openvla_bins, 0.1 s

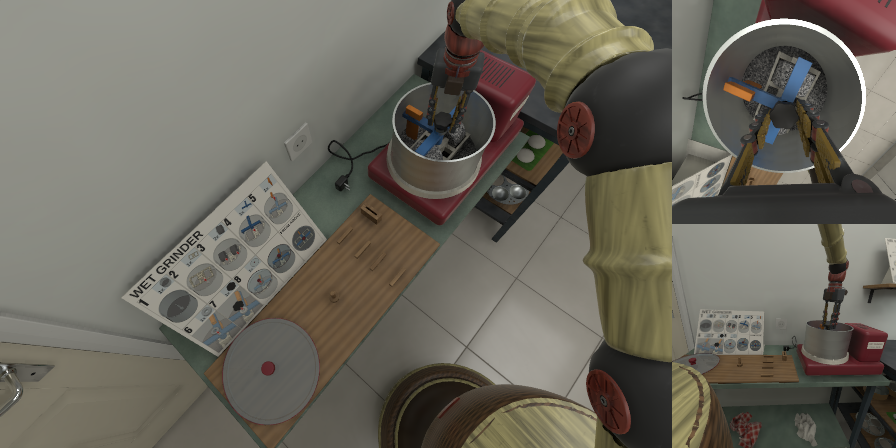R 258 -253 857, 9 40 91, 96 20 -18, 41. Base. Camera 951, -10 -40 -91

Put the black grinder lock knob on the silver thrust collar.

128 128 128 129 132 136 65 128 128 128
